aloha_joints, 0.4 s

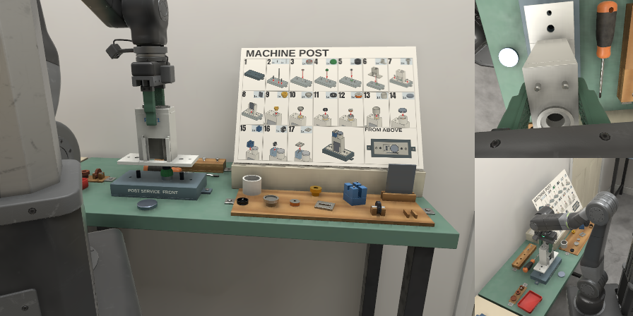R joints 35 7 108 0 65 86, 275 -234 174, 0 0 -100, 85 -53 0, 44. Torso joints 384. Camera -490 -96 303, 88 -39 -28, -40 -91 -1
[0.618, 0.130, 1.885, -0.004, 1.128, 1.508, 0.40, 0.384]

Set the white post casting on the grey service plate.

[0.614, 0.130, 1.885, -0.004, 1.127, 1.512, 0.31, 0.384]
